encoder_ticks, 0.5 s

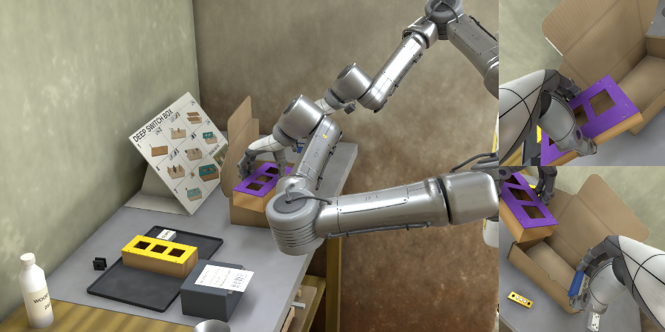R joints 104 70 -114 126 43 -44 83, 646 -184 1075, 12 -4 -99, 94 34 10, 44, tips 13 19 134, 25 79 135, 7 80 135, -11 81 131. L joints 70 35 -59 111 42 -94 76, 672 28 1065, 2 0 -100, -100 5 -2, 79, tips 11 -2 134, 25 -97 136, 7 -98 135, -11 -98 132. Torso joints 752. Base. Camera 34 1345 1803, 42 -80 -43, -90 -44 -4
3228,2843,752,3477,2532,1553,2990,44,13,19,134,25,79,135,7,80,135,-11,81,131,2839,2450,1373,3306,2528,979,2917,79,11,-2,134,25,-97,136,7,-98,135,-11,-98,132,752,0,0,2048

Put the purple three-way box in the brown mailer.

3273,2922,644,3346,2705,1771,2688,30,13,41,130,24,68,133,6,73,134,-11,78,131,2933,2228,1321,3029,2494,951,3022,64,11,-25,133,23,-84,136,6,-92,135,-11,-96,132,751,0,0,2048
